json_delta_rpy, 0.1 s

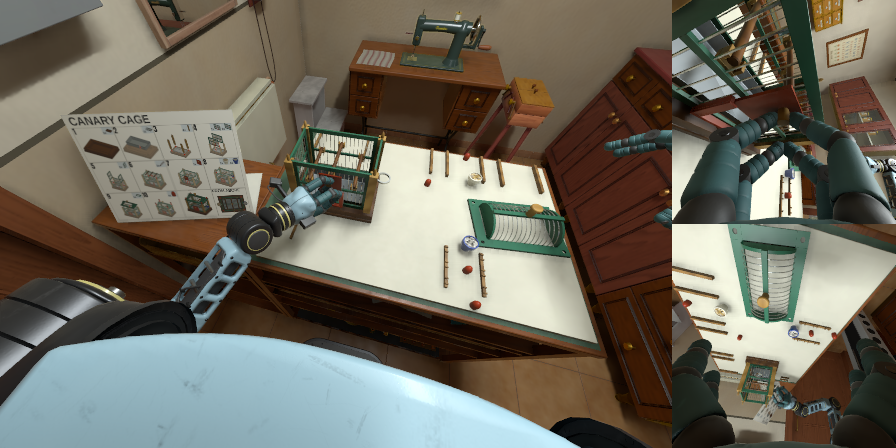R 522 -441 261, -1 45 -89, -98 -19 -9, 112, tips 19 -79 123, 19 79 122, -19 79 123, -19 -79 123. L 474 113 142, 82 -53 -22, 2 -35 94, 7, tips 19 11 131, 19 -12 131, -19 -5 130, -19 5 130. Base. Head 14 57. Camera 120 15 562, 52 13 -84, 24 -97 0

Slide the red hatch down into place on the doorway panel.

{"left": {"position": {"x": -0.2, "y": -0.1, "z": -6.5}, "grip": 0.00}}
